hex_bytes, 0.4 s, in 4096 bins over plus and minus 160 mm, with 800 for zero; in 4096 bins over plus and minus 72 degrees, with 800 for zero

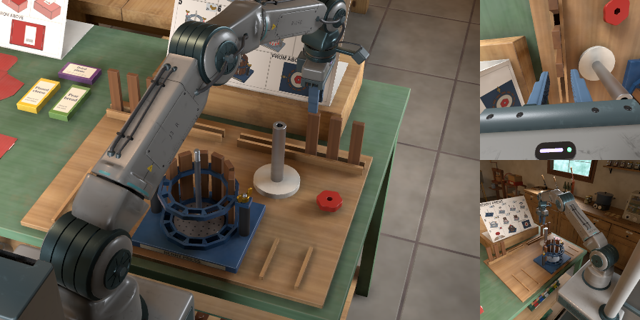R 171 1007 1346, 0 100 0, -33 0 -94, 32. Base. Camera 1186, 0 66 75, 100 -1 0

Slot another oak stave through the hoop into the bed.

8007FB872800800800B5F800800800
